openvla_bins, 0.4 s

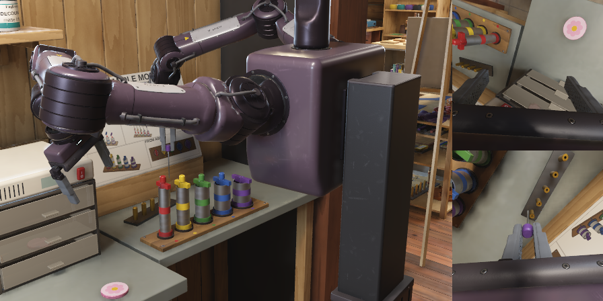R -166 -12 1631, 0 96 29, -100 1 -1, 15. L -293 63 1229, 25 77 59, -46 63 -63, 110. Base. Camera 654, -1 -96 -29

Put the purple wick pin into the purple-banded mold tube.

198 112 121 128 128 128 0 128 128 128 128 128 128 255 128 128 128
